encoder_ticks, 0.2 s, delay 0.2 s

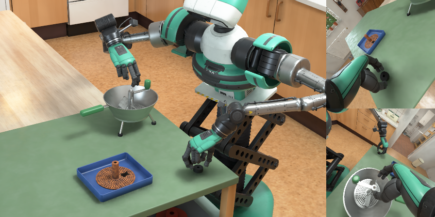R joints 66 59 -27 120 108 -90 -15, 415 -161 191, -15 6 -99, 27 96 1, 46, tips 14 17 124, 24 77 126, 6 78 126, -10 39 65, -21 39 58. L joints 123 83 -119 130 76 -44 15, 465 217 33, -1 -1 -100, -81 59 0, 35, tips 15 -21 125, 23 -71 126, 6 -72 125, -10 -40 66, -22 -39 60. Torso joints 139. Base. Camera 1641 1143 1034, -65 -60 -47, -69 72 3
2803,2724,1742,3417,3282,1019,1872,46,14,17,124,24,77,126,6,78,126,-10,39,65,-21,39,58,3453,2993,694,3526,2914,1550,2216,35,15,-21,125,23,-71,126,6,-72,125,-10,-40,66,-22,-39,60,139,0,0,2048

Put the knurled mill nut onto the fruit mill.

2918,2593,1673,3178,3242,922,1775,46,15,16,124,24,77,126,6,78,126,-10,40,65,-21,39,58,3429,2987,683,3520,2883,1576,2227,11,15,-29,125,23,-61,126,6,-64,125,-10,-40,65,-22,-39,59,139,0,0,2048
